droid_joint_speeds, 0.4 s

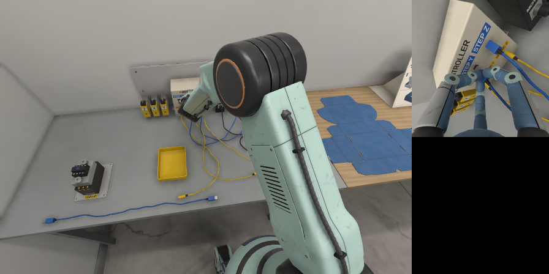R joints -21 38 101 -129 25 -36, 667 184 978, 80 -2 -60, -60 3 -80, 6, tips 0 -5 144, 13 6 145, -12 7 144. Torso joints 299. Base. Head -8 54. Camera 43 200 1542, 58 -8 -81, -14 -99 0

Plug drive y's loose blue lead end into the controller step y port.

[0.01, 0.03, -0.06, 0.04, -0.03, -0.06, 1.00, 0.000, 0.000, 0.000, 0.000, 0.000, 0.000, 0.000, 0.000, 0.000, 0.000, 0.000, 0.000, 0.000, 0.00, 0.00]
